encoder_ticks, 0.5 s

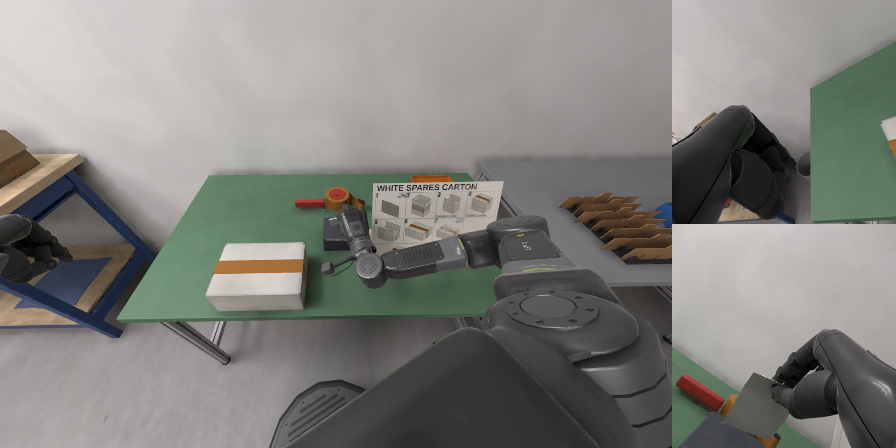R joints 42 58 -86 116 134 78 -68, 494 -283 197, 80 -18 -58, 56 -13 82, 0, tips 15 42 124, 21 52 126, 4 53 126, -12 49 121, -27 49 109. L joints 84 74 -72 127 56 -62 50, 467 266 381, 30 -4 -95, -94 16 -31, 0, tips 21 -44 80, 17 -47 124, 6 -44 74, -10 -40 66, -22 -39 59. Torso joints 379. Base. Head -28 46. Camera 62 -37 692, 61 -32 -73, -47 -88 0
2531,2712,1075,3363,3570,2939,1271,0,15,42,124,21,52,126,4,53,126,-12,49,121,-27,49,109,3003,2889,1233,3493,2688,1341,2616,0,21,-44,80,17,-47,124,6,-44,74,-10,-40,66,-22,-39,59,379,0,0,2048,1730,2577

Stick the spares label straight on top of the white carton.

2542,2725,1087,3389,3589,2937,1249,0,18,61,116,20,38,120,4,47,123,-12,48,121,-27,49,109,3002,2889,1233,3493,2688,1341,2616,0,22,-44,81,17,-48,125,6,-44,74,-10,-40,67,-22,-39,59,379,0,0,2048,1731,2577
